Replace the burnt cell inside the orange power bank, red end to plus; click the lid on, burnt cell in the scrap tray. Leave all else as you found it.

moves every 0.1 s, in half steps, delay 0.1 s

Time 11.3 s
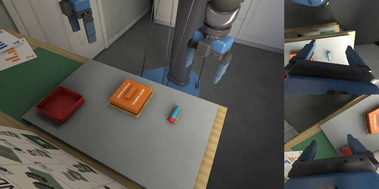C548 R449586397500600500569500428094e479532471 L547597359500600500569500428094e571549434

hold
B502500503
B507501512
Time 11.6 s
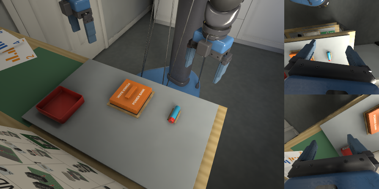C548 R449586397500600500569500428094e479532471 L547596359500600500569500428094e571549434

B514502524
B520503535
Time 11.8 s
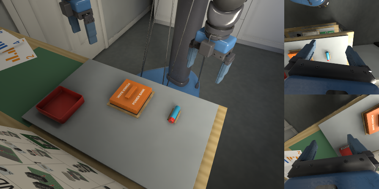C548 R450586394500600499571500429094e478532469 L549596358500600499571500430094e571549434

B525504543
B528505549
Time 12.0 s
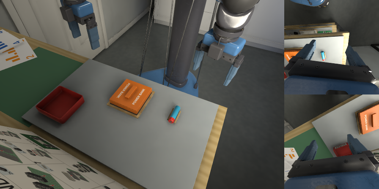C548 R453586384500600500575500434094e477532462 L554596354500600500575500434094e571549432

B531505554
B532505556
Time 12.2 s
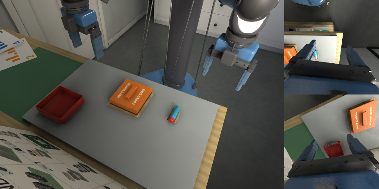C548 R458587370500600500580500440094e476532452 L561597349500600500580500440094e572549428

B531505555
B528505551
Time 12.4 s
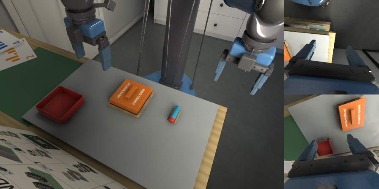C548 R465586357500600500585500447094e476532439 L570597344500600500585500448094e574549425

B524504544
B520503536
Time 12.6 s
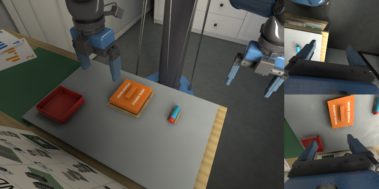C548 R472587346500600500589500454094e477532428 L578597341500600500589500454094e575549421

B515502526
B509501515
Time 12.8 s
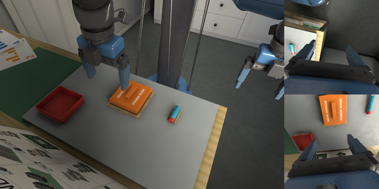C548 R478587338500600500591500459094e478532420 L583597339500600500591500459094e577549419

hold
hold
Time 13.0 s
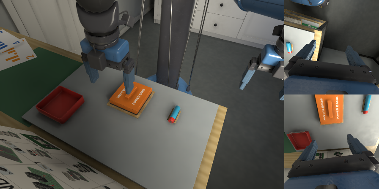C548 R480587336500600500592500460094e478532416 L585597339500600500592500461094e577549418

R510512521500502500460 L469504517500502510460 B500500500
R520530538500504500460 L433512529503502519460
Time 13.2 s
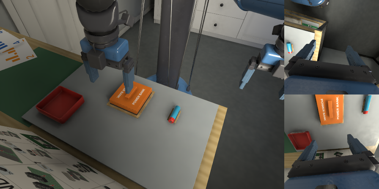C548 R480587337500600500592500460094e478532416 L584597339499600500592501460094e577549418

R526546547500506500460 L413516534504502525460
R531554553500506500500 L398518538505504531460
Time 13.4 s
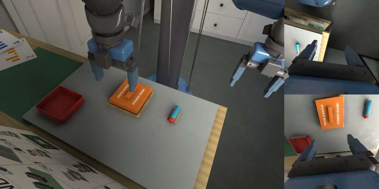C548 R482591342500600500591500458088e479534420 L575598343490600502591510460078e577549421

R532554559500506500460 L393518542507504532460
R532550559498506499461 L392518547507504532460
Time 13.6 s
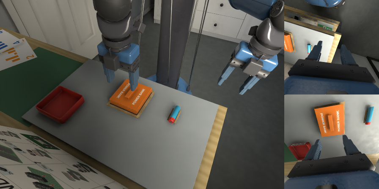C548 R486597348500600500590500456059e480538426 L564601348479598504589521459050e577549424

R526542550500504500500 L393516545506504533472
R519530535500504500500 L393516545508504535500
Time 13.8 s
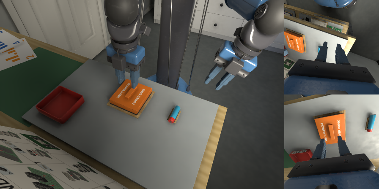C548 R490603354500600500589500454031e481541432 L552603353468594507585532458021e577549428

R509516516 L393516545509504533500
R502506504 L394516543509504533500
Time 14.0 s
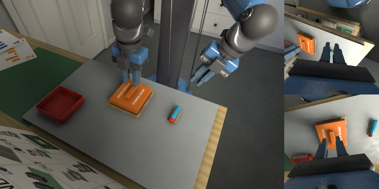C548 R491606357500600500588500453028e482543436 L540604358456589511579544458014e577549430

L395516542509504533500
L394516543510504531500
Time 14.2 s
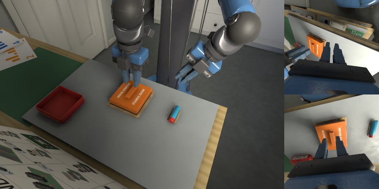C548 R491606357500600500588500453028e482543437 L528606363446583515573555458014e578549432

L395514546510504531500
L399512544510504531500
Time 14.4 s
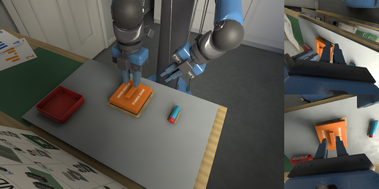C548 R491606357500600500588500453028e482543437 L516608368437576519565564460014e578549432

L416510537509504526500
L437508524508502520500
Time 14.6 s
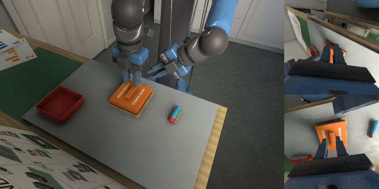C548 R491606357500600500588500453028e482543437 L505609373430567523557572461014e578549431

L465504512504500512500
hold
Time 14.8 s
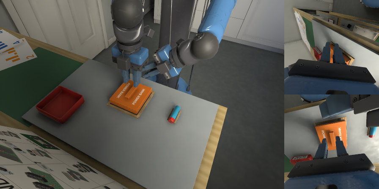C548 R491606357500600500588500453028e482543437 L500610375426562525552577463014e577549429

hold
hold
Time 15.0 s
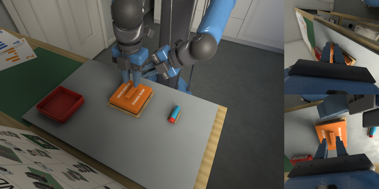C548 R491606357500600500588500453028e482543437 L499610375425562525552577463014e577549429

R503520500 L495518489
R503540500 L491534482500502500500
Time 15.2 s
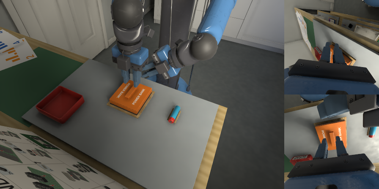C548 R491606357500600500588500453028e482543437 L499611375425562525552577463014e577549429

R501540498 L493530483
R500530497 L497522491
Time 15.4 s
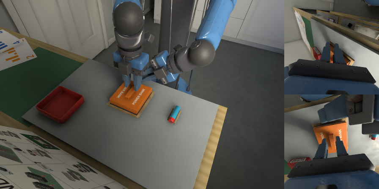C548 R492612357500600500588500453028e482543436 L498615373425562525551577463014e576549425

R500516500 L500516497
R500504503 L500514500
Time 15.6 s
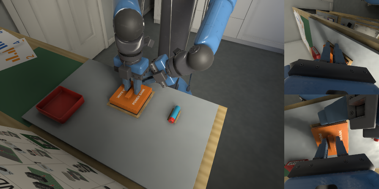C548 R492615357500600500588500453028e482542435 L498617372425562525551577463014e575549423

hold
hold
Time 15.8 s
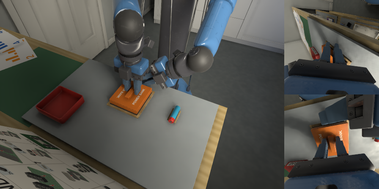C548 R492615357500600500588500453028e482542435 L498618372425561525551577463014e574549422

hold
hold
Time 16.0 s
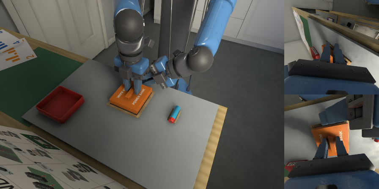C548 R492615357500600500588500453028e482542435 L498618372425561525551577462014e574549422

L498498496
L494496491
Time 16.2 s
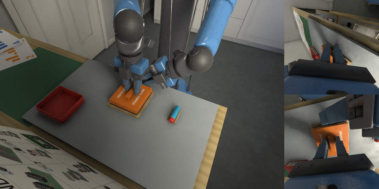C548 R492615357500600500588500453028e482542435 L498618372425561525551577463014e574549422

L491496484
L493498485
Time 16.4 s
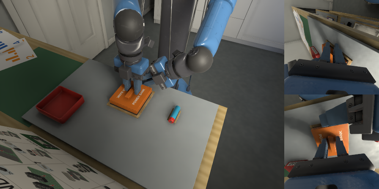C548 R492615357500600500588500453028e482542435 L497618371425562525551577463014e574549421

R500502500 L494502488
R500504500500500500472 L494506488
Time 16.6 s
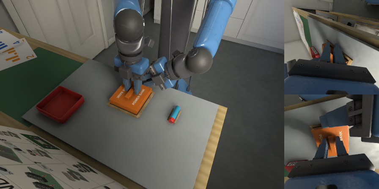C548 R492615357500600500588500453028e482542435 L497618371426562526551577463014e573549420

R500504497
R498504496
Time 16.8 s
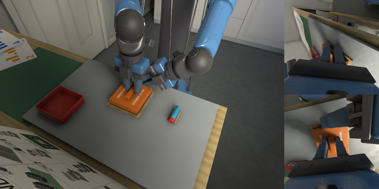C548 R492615358500600500588500453028e482542435 L497618371426561526551578463013e573549419

hold
hold
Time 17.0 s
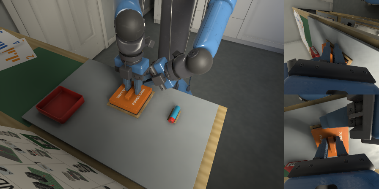C548 R492615358500600500588500453024e482542435 L497618371426561527551578463013e573549419

hold
hold
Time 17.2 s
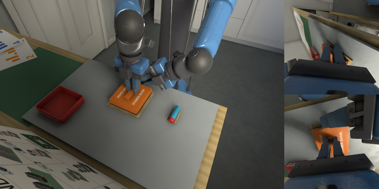C548 R492615358500600500588500453015e482542435 L497618370426561527551578463013e573549419

R498498496503500500500
R498496496504500498500
R498492496505500496500
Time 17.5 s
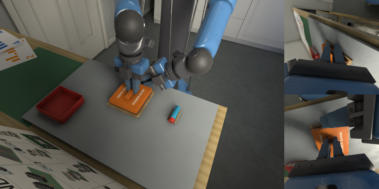C548 R492615357500600500588500453015e482542435 L497618370426561527551578463013e573549419

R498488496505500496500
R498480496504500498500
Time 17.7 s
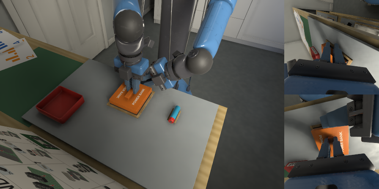C548 R492615357501600501588500453015e482542434 L497618370426561527551578463013e573549419

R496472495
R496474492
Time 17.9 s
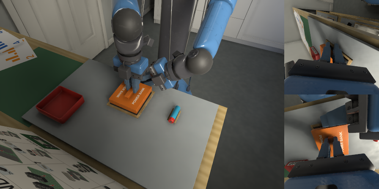C548 R492612357502600503588500453015e482542434 L497618370426561527551578463013e573549419

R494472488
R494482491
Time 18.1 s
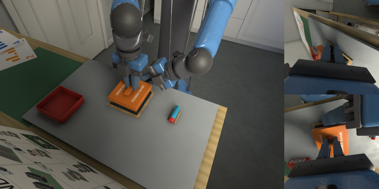C548 R492609357502600503588500453015e482541433 L497618370426561527551578463013e573549419

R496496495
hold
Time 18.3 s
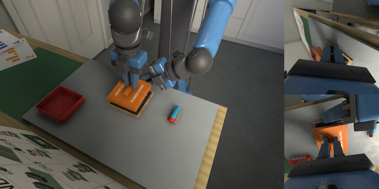C548 R491607356502600503588500453012e481541433 L497618370426561527551578463013e573549419

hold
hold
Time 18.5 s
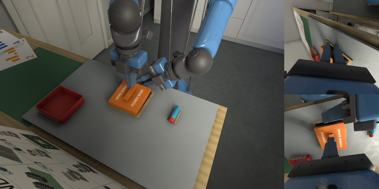C548 R491607356502600503588500453000e481541433 L497618370426561527551578463013e573549419

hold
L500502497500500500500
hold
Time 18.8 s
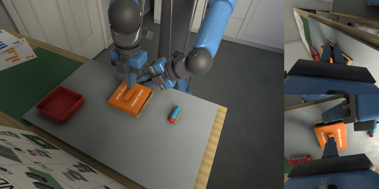C548 R491607356502600503588500453000e481541433 L497618370426561527551578463014e573549419

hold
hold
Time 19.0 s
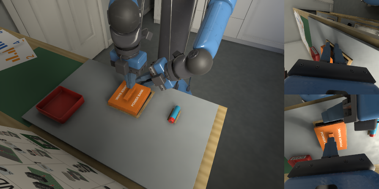C548 R491607355502600503588500453000e481541433 L497618370426561528551578464014e573549419

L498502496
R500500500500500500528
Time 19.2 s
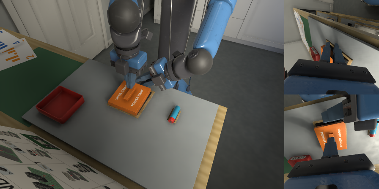C548 R491607355502600503588500453000e481541433 L497618370426561528551578463014e573549419

hold
hold
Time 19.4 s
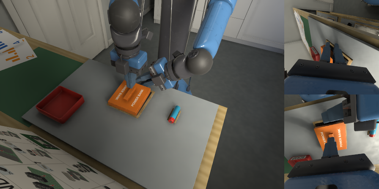C548 R491607356502600503588500453000e481541433 L497618370426561527551578463014e573549419

hold
hold
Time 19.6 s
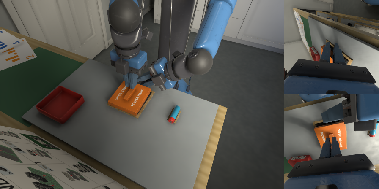C548 R491607356502600503588500453015e481541433 L497618370426561528551578463014e573549419

hold
R498502496
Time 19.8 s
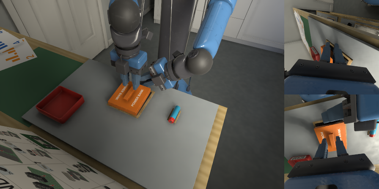C548 R491607356502600503588500453028e481541433 L497618370426561527551578463014e573549419

R495514487501498498500
R490526479504496498500
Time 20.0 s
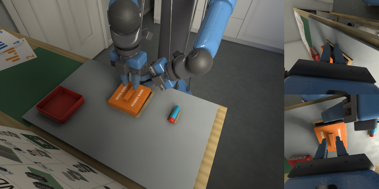C548 R491608355502600503588500453028e481541433 L497618370426561527551578463014e573549419

R491530484504496498500
R498530496
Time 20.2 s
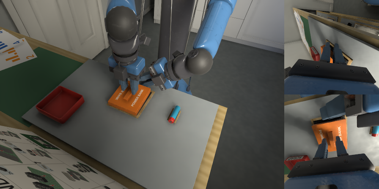C548 R489611353503600505589500455028e481540429 L497618370426561527551578463014e573549419

R500520500
hold
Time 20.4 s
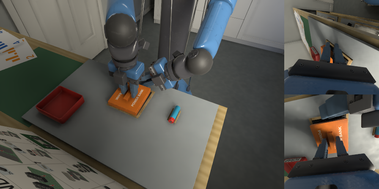C548 R489614353503600506589500455028e481539427 L497618370426561528551578464014e573549419

hold
R500500500500500500472
hold
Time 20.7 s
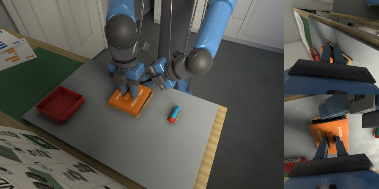C548 R489614353503600505589500455028e481539427 L497618370426561527551578463014e573549419

hold
hold
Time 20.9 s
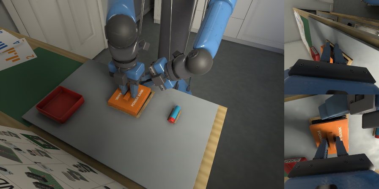C548 R489614353503600505589500455025e481539427 L497618370426561527551578463014e573549419

hold
hold
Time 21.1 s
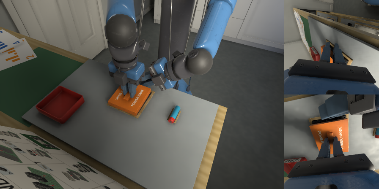C548 R489614353503600505589500455015e481539427 L497618370426561527551578463014e573549419

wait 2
R500486500499500502500
R500472500496500502500
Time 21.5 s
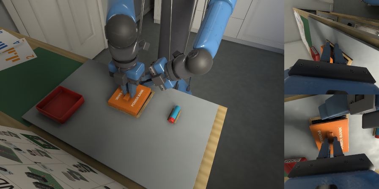C548 R489614353503600505589500455015e481539427 L497618370426561527551578463014e573549419

R500470500493500503500
R502472501492500504500
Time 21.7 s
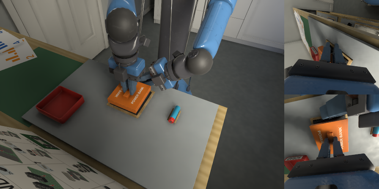C548 R489610353502600503589500455015e481540429 L497618370426561528551578463014e573549419

R502484501
hold
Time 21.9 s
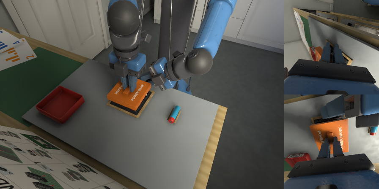C548 R490607353500600500589500455015e481541432 L497618370426561527551578463014e573549419

hold
hold
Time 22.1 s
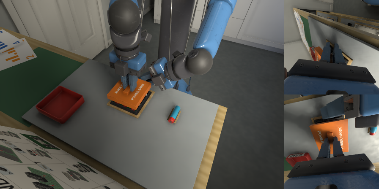C548 R490607353500600500589500455015e481541432 L497618370426561527551578463014e573549419

hold
R500500497
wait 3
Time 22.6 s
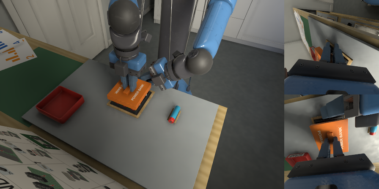C548 R490607353500600500589500455015e481541432 L497618370426561527551578463014e573549419

R476498510500502500500
R450496523
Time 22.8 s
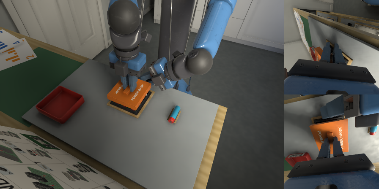C548 R489607353500600500589500455015e481541432 L497618370426561527551578463014e573549419

R430498537500504500500
R420498544502504501500
